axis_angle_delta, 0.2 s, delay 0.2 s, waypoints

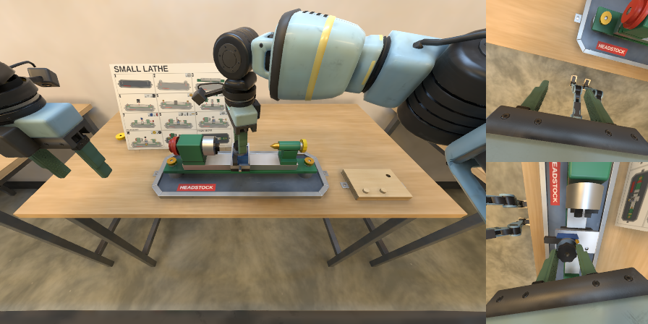R 540 8 155, 0 0 -100, 96 27 0, 35. L 396 297 211, 1 0 -100, 1 -100 0, 69. Base. Head 0 46. Camera 198 0 441, 69 0 -72, 0 -100 0

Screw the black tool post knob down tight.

right position: 0.0 0.0 0.0; rotation: 0.00 0.00 -1.00 30.5; gripper: 2.5
left position: 0.1 0.1 0.0; rotation: -0.66 0.10 -0.75 0.5
base: 0.1 0.0 0.0
head: -0.6 0.0
